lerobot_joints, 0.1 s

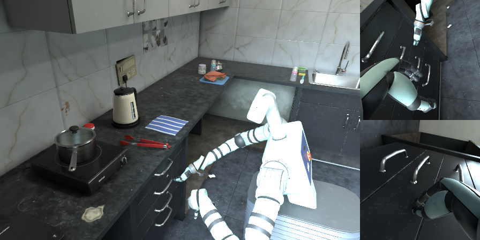R joints 67 36 -64 73 16 -12 -17, 699 -53 513, 82 0 -58, 1 100 0, 0, tips 11 34 104, 18 40 105, 4 40 105. L joints 15 62 4 131 92 -78 10, 458 268 642, 0 0 -100, -66 75 0, 52, tips 13 -7 104, 18 -72 106, 3 -71 106. Torso joints 48. Base. Camera 153 1144 1597, 36 -82 -45, -91 -41 2
{"right_j1.pos": 67.0, "right_j2.pos": 36.4, "right_j3.pos": -63.5, "right_j4.pos": 72.6, "right_j5.pos": 15.6, "right_j6.pos": -12.3, "right_j7.pos": -17.1, "right_grip.pos": 0, "right_thumb_x.pos": 11.4, "right_thumb_y.pos": 33.6, "right_thumb_z.pos": 104.1, "right_index_x.pos": 18.4, "right_index_y.pos": 40.0, "right_index_z.pos": 104.8, "right_middle_x.pos": 3.6, "right_middle_y.pos": 40.5, "right_middle_z.pos": 104.8, "left_j1.pos": 15.0, "left_j2.pos": 61.6, "left_j3.pos": 4.4, "left_j4.pos": 130.6, "left_j5.pos": 91.8, "left_j6.pos": -78.3, "left_j7.pos": 10.3, "left_grip.pos": 65, "left_thumb_x.pos": 12.6, "left_thumb_y.pos": -6.8, "left_thumb_z.pos": 104.3, "left_index_x.pos": 17.6, "left_index_y.pos": -71.9, "left_index_z.pos": 105.5, "left_middle_x.pos": 3.2, "left_middle_y.pos": -71.4, "left_middle_z.pos": 105.5, "t1.pos": 47.6, "forward.pos": 0.0, "left.pos": 0.0, "turn_left.pos": 0.0}

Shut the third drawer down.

{"right_j1.pos": 67.9, "right_j2.pos": 36.3, "right_j3.pos": -64.3, "right_j4.pos": 71.5, "right_j5.pos": 16.1, "right_j6.pos": -11.5, "right_j7.pos": -17.1, "right_grip.pos": 0, "right_thumb_x.pos": 11.6, "right_thumb_y.pos": 36.9, "right_thumb_z.pos": 103.0, "right_index_x.pos": 19.0, "right_index_y.pos": 41.2, "right_index_z.pos": 104.8, "right_middle_x.pos": 3.6, "right_middle_y.pos": 40.1, "right_middle_z.pos": 104.3, "left_j1.pos": 15.1, "left_j2.pos": 61.6, "left_j3.pos": 4.4, "left_j4.pos": 130.5, "left_j5.pos": 91.8, "left_j6.pos": -78.3, "left_j7.pos": 10.3, "left_grip.pos": 65, "left_thumb_x.pos": 12.8, "left_thumb_y.pos": -7.2, "left_thumb_z.pos": 104.3, "left_index_x.pos": 17.5, "left_index_y.pos": -71.2, "left_index_z.pos": 105.5, "left_middle_x.pos": 3.2, "left_middle_y.pos": -71.5, "left_middle_z.pos": 105.5, "t1.pos": 47.6, "forward.pos": 0.0, "left.pos": 0.2, "turn_left.pos": 0.0}
